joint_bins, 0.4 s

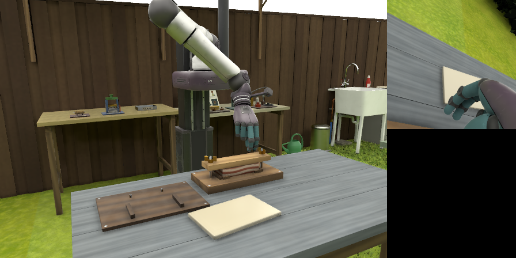R joints 50 75 48 127 33 -61 -58, 450 -32 135, 0 0 -100, 94 -34 0, 35, tips 14 23 124, 23 72 125, 6 73 125, -10 40 66, -22 39 60. Torso joints 889. Base. Camera 1225 -572 397, -90 39 -21, 40 92 -2

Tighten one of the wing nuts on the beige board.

165 113 116 116 119 170 115 95 128 128 128 128 128 128 128 128 128 128 128 128 128 128 128 128 128 128 128
